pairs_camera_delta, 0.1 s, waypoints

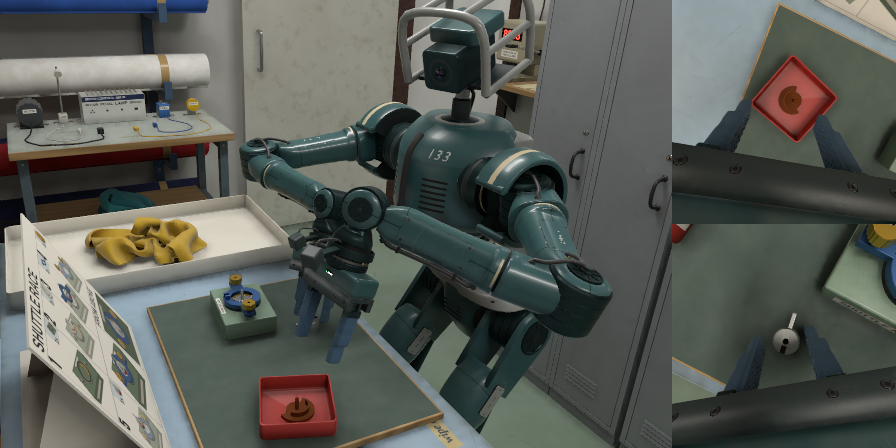R -46 169 1167, -20 98 2, -89 -19 41, 46. L -26 172 893, -32 93 16, -59 -33 73, 70. Base. Camera 659, 3 -92 -39

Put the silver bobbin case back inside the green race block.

R: position x=+0 y=+9 z=+4 rotation rx=-0.1 ry=+0.0 rz=-0.2 | L: position x=+0 y=+0 z=+0 rotation rx=+0.2 ry=+0.1 rz=+0.3 | base forward=-1 left=+0 turn_left=+0.0
